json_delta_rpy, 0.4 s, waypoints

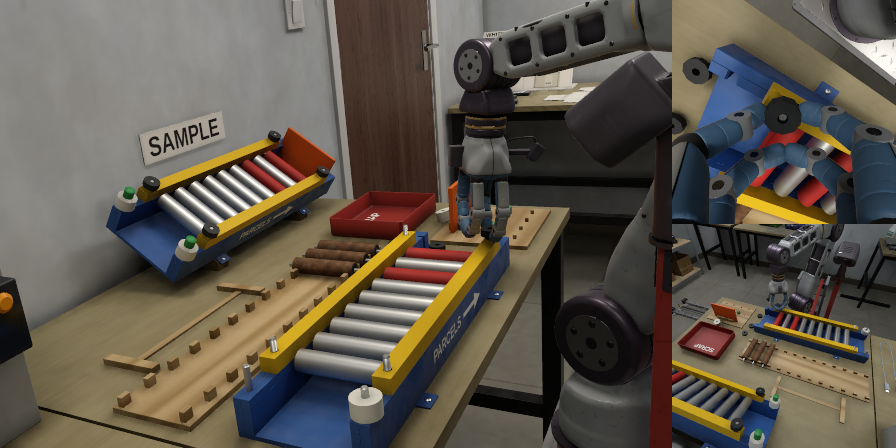R 504 -77 88, 8 5 -100, -55 83 0, 22, tips 18 -20 146, 18 18 146, -18 6 141, -18 -5 141. Camera 205 887 434, 48 -83 -30, -88 -47 -10

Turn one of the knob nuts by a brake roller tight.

{"arm": {"position": {"x": 2.9, "y": -7.9, "z": 0.1}, "rotation": {"roll": 0.0, "pitch": 0.0, "yaw": -30.3}, "grip": 0.06, "thumb": {"thumb_x": -0.1, "thumb_y": 17.1, "thumb_z": -5.9}, "index": {"index_x": 0.0, "index_y": -23.8, "index_z": -9.4}, "middle": {"middle_x": 0.0, "middle_y": -9.8, "middle_z": -3.3}, "ring": {"ring_x": 0.0, "ring_y": 9.9, "ring_z": -3.6}}}
